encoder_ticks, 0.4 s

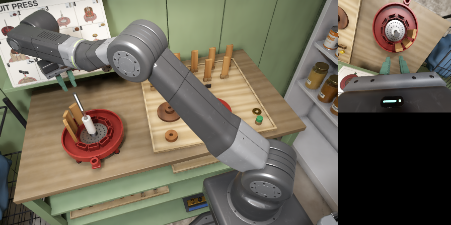R joints -50 57 32 0 91 24, 554 496 271, 0 0 -100, -45 89 0, 24. Torso joints 544. Base. Camera -163 300 833, 64 -14 -75, -27 -96 -5
1475,2697,2413,2050,3079,2317,24,544,0,0,2048

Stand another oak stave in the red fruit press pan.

1582,2679,2472,2044,3040,2076,28,544,0,0,2048
